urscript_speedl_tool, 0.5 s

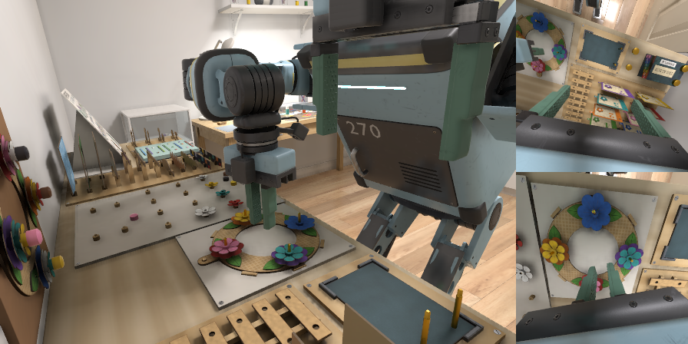R -9 242 462, 0 100 -1, 74 0 -68, 20. L 98 59 257, 0 100 0, 55 0 -84, 110. Base. Camera 298, -2 33 94, 100 7 0

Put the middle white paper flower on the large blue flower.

speedl(in_tool([0.015, -0.220, 0.000, 0.00, 0.01, 0.45]), a=5) # right
rq_move(209) # right
speedl(in_tool([0.000, 0.000, 0.000, 0.00, 0.00, 0.00]), a=5) # left
rq_move(0) # left
set_base([0.000, 0.000, 0.000])
